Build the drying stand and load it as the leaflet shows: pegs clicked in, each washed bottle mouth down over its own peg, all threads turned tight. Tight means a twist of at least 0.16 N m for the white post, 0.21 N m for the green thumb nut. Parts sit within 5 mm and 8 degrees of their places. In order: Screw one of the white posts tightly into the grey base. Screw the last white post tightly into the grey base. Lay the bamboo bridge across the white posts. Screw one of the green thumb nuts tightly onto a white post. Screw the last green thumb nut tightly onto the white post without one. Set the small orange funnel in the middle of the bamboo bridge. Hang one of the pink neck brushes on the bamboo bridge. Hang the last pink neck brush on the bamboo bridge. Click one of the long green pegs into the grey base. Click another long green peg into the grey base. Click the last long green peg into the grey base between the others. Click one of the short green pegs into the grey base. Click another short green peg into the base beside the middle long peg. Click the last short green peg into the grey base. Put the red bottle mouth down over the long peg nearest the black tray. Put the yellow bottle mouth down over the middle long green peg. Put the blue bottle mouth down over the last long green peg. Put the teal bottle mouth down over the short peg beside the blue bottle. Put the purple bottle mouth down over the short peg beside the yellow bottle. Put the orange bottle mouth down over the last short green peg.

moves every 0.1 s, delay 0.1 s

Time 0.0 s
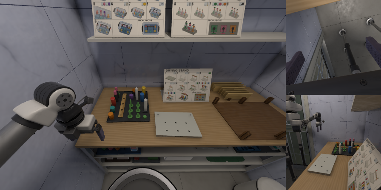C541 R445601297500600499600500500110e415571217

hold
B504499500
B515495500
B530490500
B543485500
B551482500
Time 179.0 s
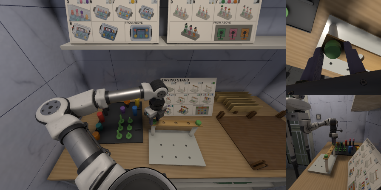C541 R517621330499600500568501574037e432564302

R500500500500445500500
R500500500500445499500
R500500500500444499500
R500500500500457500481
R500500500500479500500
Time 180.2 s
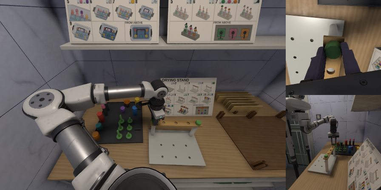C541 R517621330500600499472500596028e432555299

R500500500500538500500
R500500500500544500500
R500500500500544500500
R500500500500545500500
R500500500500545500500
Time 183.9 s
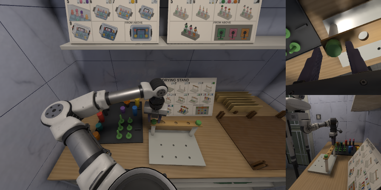C541 R516617331500600499599500483043e431570303

R477489531500492500508
R471497539500491500500
R469504541500491500512
R469506541500490500500
R469506541500490500503
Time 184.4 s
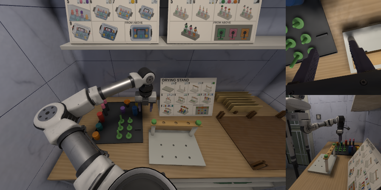C541 R501616351500600498600500499055e429570299

R469507542501490501500
R469507542501490501504
R469506542501490500500
R469506542501490500504
R469507542501490500500
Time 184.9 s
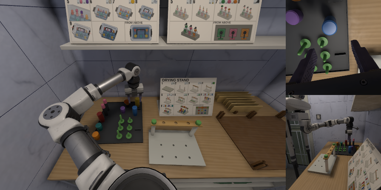C541 R484619374500600498598500518066e431572302

R470508542501491501503
R471512540501491501500
R473518537501491500500
R480524528501493500500
R488527518501496501500
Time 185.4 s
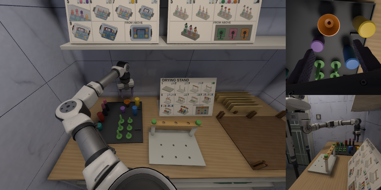C541 R470627393501600499594500534069e437575310

R495524509
R498517504
R500509501500500500500
hold
hold
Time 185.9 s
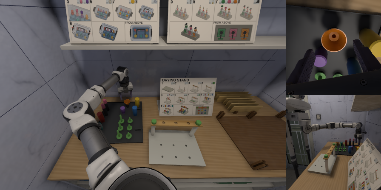C541 R468635396500600499594500535069e439579311

hold
R500507500
R500515500
R500521500
R501523501
R501519501501501500500
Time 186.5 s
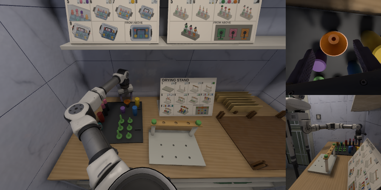C541 R468642396500600499594500535069e439583311

R500512500
R499506499
R500502500
hold
R500500500500500500475
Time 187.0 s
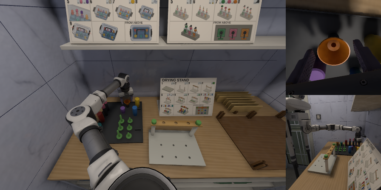C541 R468646396500600500594500534069e438585311

hold
hold
hold
hold
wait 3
R500490500
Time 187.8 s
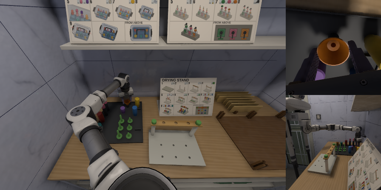C541 R468646396500600500594500534051e438585311

R501478500
R502464499
R504456495
R511457486500501500500e494482493
R519464476499503500500
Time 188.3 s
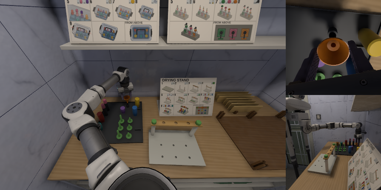C541 R470630394500600500594500534051e437576309

R526475468499504500500
R530485463499504500500
R532490461499504500500
R533491460499505499500
R533491460500505499500
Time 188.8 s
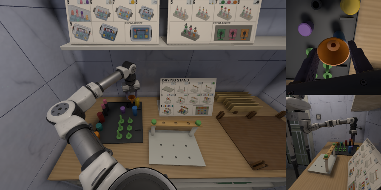C541 R485619376499600500596501527051e431572303

R533490461500505500500
R535490462499504500500
R537490463499505499500
R538490465499505499500
R539489467499505499500
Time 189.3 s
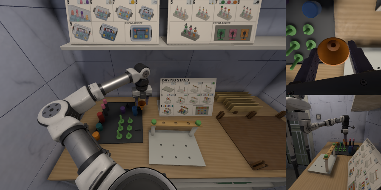C541 R503614355500600500598500518051e432568303

R541489469499506500500
R543489471499506500500
R544488474499506499500
R545487477500506499500
R546488479500506500500
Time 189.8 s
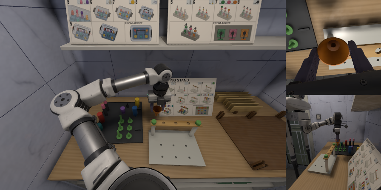C541 R526607339500600500600500507051e443562312

R545490480500506500500
R539495483500505499500
R531501485499504499500
R520507491499503499500
R510510496
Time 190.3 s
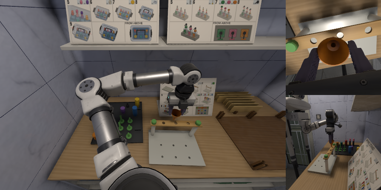C541 R546604330500600499600500498051e458558322

R503508499500501500500
hold
hold
hold
R500501500
R500503500
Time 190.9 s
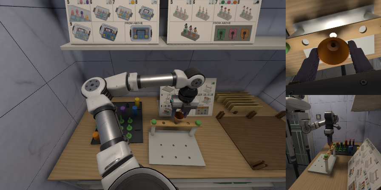C541 R548607329500600499600500497051e459559322

R500505500
R500506500499500501500
R500506500
R500506500
R500505500
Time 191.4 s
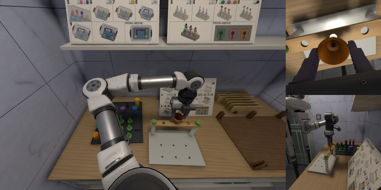C541 R548610329499600498600501497051e459560323

R500505500
R500505500
R500506500
R500506500
R500505500
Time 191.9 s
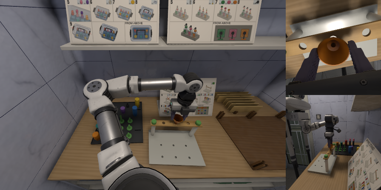C541 R548613329499600498600501497051e459562323

R500505500
R500505500
R500505500
R500505500
R500506500
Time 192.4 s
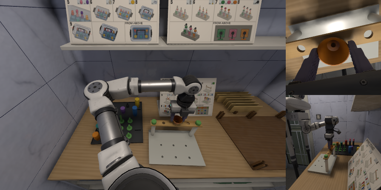C541 R548616329499600498600501497051e459563323

R500505500
R500503501
hold
R500500500
hold
R500499500500500500517
hold
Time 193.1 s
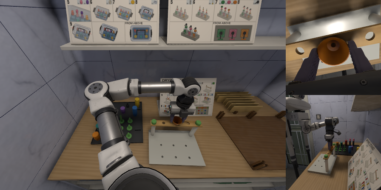C541 R548618329499600498600501497051e458564323

R500500500
hold
hold
hold
R499490500
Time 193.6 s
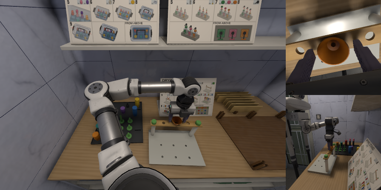C541 R548617329499600498600501497068e458564323

R496479502
R485474509
R473476517
R463488523
R458502526
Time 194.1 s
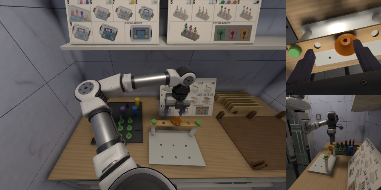C541 R537607336499600498600501497068e450561318

R456510527
R457511526
R462509523
R469508519
R477506515
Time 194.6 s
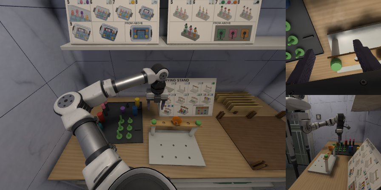C541 R515612350500600498600500497068e437567309

R485503510
R492501505
hold
hold
hold
B496500500
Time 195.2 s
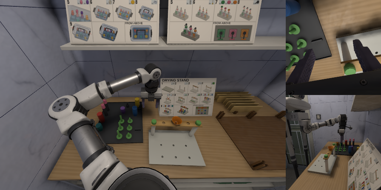C541 R512613352499600498600501497068e436568307

B484500500
B468500500
R500498497 B455500500
B448499501
B449499501
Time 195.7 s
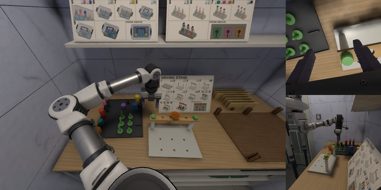C541 R512613352499600498600501497068e436568304

B457500500
B471500500
B487500500
hold
hold
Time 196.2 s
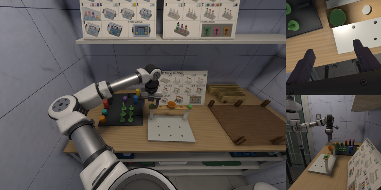C541 R512613352499600498600501497068e436568308

hold
hold
hold
hold
R494494504501500500500
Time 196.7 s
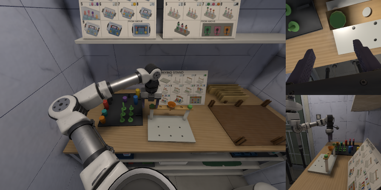C541 R512613352499600498600501497068e436568307

R486489509502499500496e495489492
R472494518503498501500e489491486
R460503526505497501493e486499483
R454508529506497501500
R453509529506497501497
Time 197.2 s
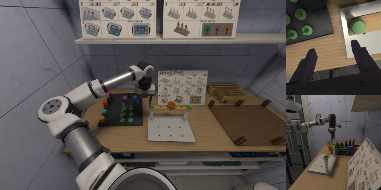C541 R498611361499600504600501500061e430566300

R453508530506497501500
R453508530506496501497
R453508530506496501500
R453508530506497501497
R453507530506497501500
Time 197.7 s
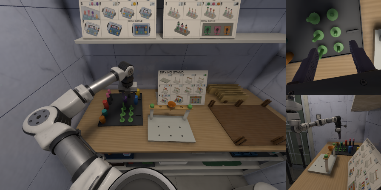C541 R472616377497599514600502507052e425570294

R453507530507497500497
R454508530507497500500
R454508530506497501500
R454507530506497501500
R455507530506497500495
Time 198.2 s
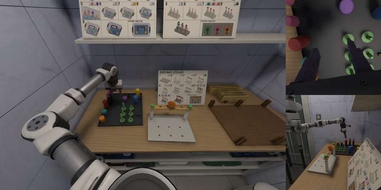C541 R447620393496597524599501513049e424575293

R460507527506497500500
R466506522505497501500
R476504517504498501500
R485502512503499500500
R492501506
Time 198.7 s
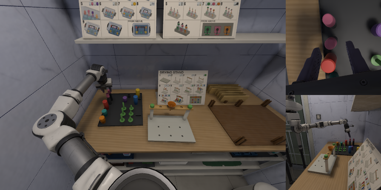C541 R429624405494595532599500517044e426577297

R498500502
hold
hold
hold
hold
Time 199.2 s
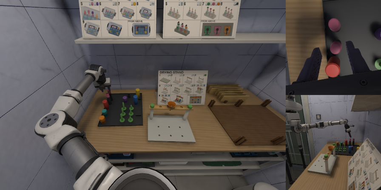C541 R427624406494594533598500517044e426578297

R501507500
R501516500
R501522500
R500523500
R500520500
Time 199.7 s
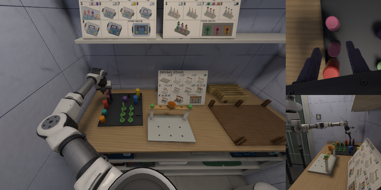C541 R428632406494594533599500517044e426582297

R500513500e500511499
R500506500
hold
hold
R500500500501500500471
hold
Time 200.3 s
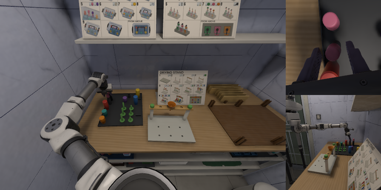C541 R428636406494594533598500517044e426585297

hold
hold
hold
hold
hold
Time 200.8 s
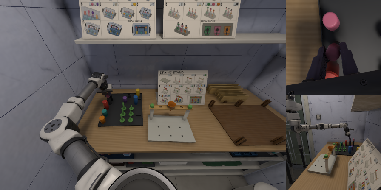C541 R428636406494594534598500517024e426585296

hold
R500489500
R500477500
R500463500
R501454499
R504450498499499500500
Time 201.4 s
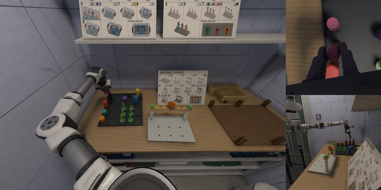C541 R428621406494594534598500517024e426577297

R510455495
R526469488500497500500
R540482480500496499500
R545488476499495499500
R546489476499495499500
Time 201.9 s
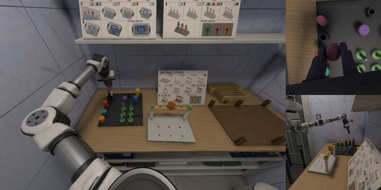C541 R443605398492594533597500523024e425568293

R547490476499495499500
R547490476499495499500e502492501
R547490476498496499500
R548490476499496499500
R548490476499495500500
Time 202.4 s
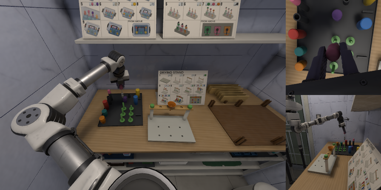C541 R468599385490595531595499532024e426562293

R547489476499495500500
R547489477499495499500
R546489477499495499500
R547489476499496500500
R547489476499496500500
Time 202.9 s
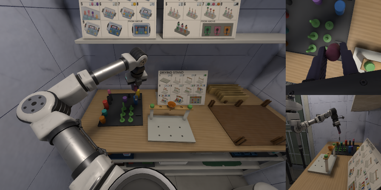C541 R494593372487595529591500541024e433554299

R547489476499495499500
R546489476499495499500
R546490477500495500500
R547490477500495500500e529486519
R548490478499496500500
